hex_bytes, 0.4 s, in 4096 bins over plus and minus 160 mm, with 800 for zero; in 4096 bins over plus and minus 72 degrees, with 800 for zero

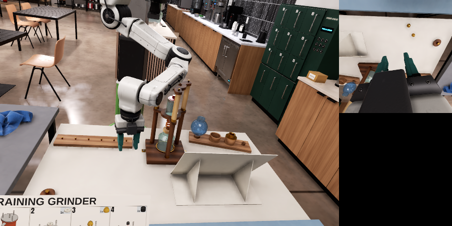R -78 517 682, 0 100 0, -94 0 -34, 46. Base. Camera 818, 7 47 88, 99 -15 0

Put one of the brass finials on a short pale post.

7DCB3CB918027FF898840800800800
